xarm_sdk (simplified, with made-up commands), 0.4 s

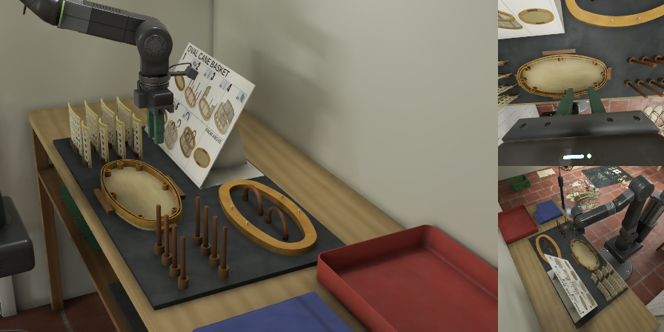R 460 -180 206, 0 1 -100, -2 -100 -1, 28. Base. Camera -58 -1510 824, 45 78 -44, 87 -49 4
arm.set_servo_cartesian([460.4, -180.3, 206.0, -179.5, 0.0, -0.9])
arm.set_gripper_position(220)
base.move(0.0, 0.0, 0.0)

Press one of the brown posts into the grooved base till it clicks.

arm.set_servo_cartesian([478.2, -298.9, 192.7, -180.0, 0.3, -1.4])
base.move(-0.1, 0.1, 0.0)
